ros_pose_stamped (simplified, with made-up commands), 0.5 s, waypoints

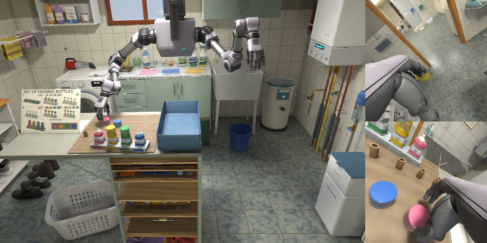R 368 -510 70, 0 0 -100, 94 -34 0, 66, tips 15 6 124, 24 87 125, 5 87 125, -11 40 66, -27 38 59. L 593 425 471, 0 0 -100, -100 0 0, 96, tips 15 12 123, 26 -105 124, 5 -106 125, -16 -106 122, -40 -102 103. Base. Camera 1954 78 851, -88 -2 -47, -1 100 -3
right_pose: {position: {x: 0.3680, y: -0.5098, z: 0.0696}, orientation: {x: 0.818, y: 0.576, z: 0.001, w: 0.001}}
right_gripper: {position: 0.0664}
right_thumb: {thumb_x: 0.0147, thumb_y: 0.0060, thumb_z: 0.1241}
right_index: {index_x: 0.0242, index_y: 0.0873, index_z: 0.1249}
right_middle: {middle_x: 0.0050, middle_y: 0.0875, middle_z: 0.1250}
right_ring: {ring_x: -0.0113, ring_y: 0.0405, ring_z: 0.0657}
right_little: {little_x: -0.0271, little_y: 0.0378, little_z: 0.0591}
left_pose: {position: {x: 0.5926, y: 0.4247, z: 0.4712}, orientation: {x: 0.707, y: -0.707, z: 0.000, w: 0.000}}
left_gripper: {position: 0.0960}
left_thumb: {thumb_x: 0.0150, thumb_y: 0.0120, thumb_z: 0.1231}
left_index: {index_x: 0.0259, index_y: -0.1055, index_z: 0.1244}
left_middle: {middle_x: 0.0050, middle_y: -0.1062, middle_z: 0.1253}
left_ring: {ring_x: -0.0161, ring_y: -0.1063, ring_z: 0.1217}
left_little: {little_x: -0.0397, little_y: -0.1020, little_z: 0.1032}
base: {forward: 0.0000, left: 0.0000, turn_left: 0.000}

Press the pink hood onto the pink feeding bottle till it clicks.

right_pose: {position: {x: 0.3677, y: -0.5091, z: 0.0538}, orientation: {x: 0.818, y: 0.575, z: 0.000, w: 0.001}}
right_thumb: {thumb_x: 0.0148, thumb_y: 0.0059, thumb_z: 0.1240}
right_index: {index_x: 0.0241, index_y: 0.0878, index_z: 0.1253}
right_middle: {middle_x: 0.0050, middle_y: 0.0881, middle_z: 0.1250}
right_ring: {ring_x: -0.0115, ring_y: 0.0406, ring_z: 0.0657}
right_little: {little_x: -0.0274, little_y: 0.0380, little_z: 0.0590}
left_pose: {position: {x: 0.5926, y: 0.4248, z: 0.4712}, orientation: {x: 0.707, y: -0.707, z: 0.000, w: 0.000}}
left_thumb: {thumb_x: 0.0150, thumb_y: 0.0119, thumb_z: 0.1231}
left_index: {index_x: 0.0259, index_y: -0.1054, index_z: 0.1244}
base: {forward: -0.0001, left: 0.0001, turn_left: 0.000}
